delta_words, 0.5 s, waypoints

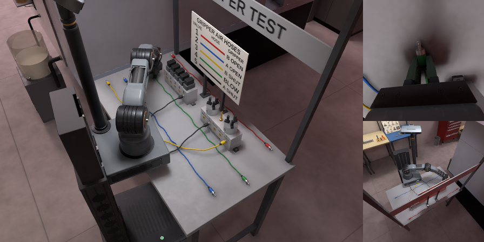R -179 1211 1457, -9 98 15, 84 0 54, 15. Base. Camera 1227, 0 75 67, 100 0 0

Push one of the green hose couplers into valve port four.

R left 31 up 53 near 28 cw 10 close 15 B500500500
